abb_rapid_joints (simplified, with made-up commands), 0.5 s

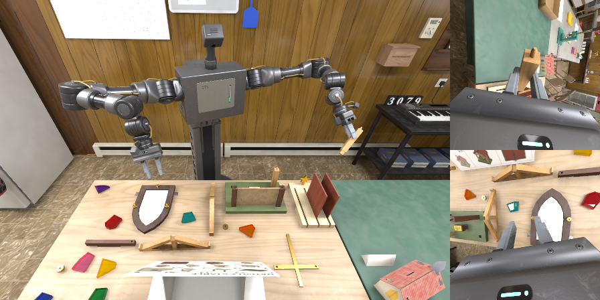R joints 132 72 -126 136 -69 -7 -17, 438 -398 253, 40 8 -91, -16 -98 -16, 39. L joints 122 71 -118 108 -55 -22 8, 606 517 318, 72 12 -68, 66 -42 63, 23. Torso joints 744. Base. Camera 1131 -379 882, -72 31 -62, 39 92 1
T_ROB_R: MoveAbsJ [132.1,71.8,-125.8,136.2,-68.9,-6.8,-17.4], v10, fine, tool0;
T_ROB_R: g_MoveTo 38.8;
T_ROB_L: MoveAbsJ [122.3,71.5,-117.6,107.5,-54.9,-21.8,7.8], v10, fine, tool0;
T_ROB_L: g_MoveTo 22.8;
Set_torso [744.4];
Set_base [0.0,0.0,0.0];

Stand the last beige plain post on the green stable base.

T_ROB_R: MoveAbsJ [132.2,71.8,-125.8,136.2,-68.9,-6.8,-17.4], v10, fine, tool0;
T_ROB_L: MoveAbsJ [117.9,64.7,-121.6,119.0,-39.9,-44.2,-12.5], v200, fine, tool0;
T_ROB_L: g_MoveTo 0.0;
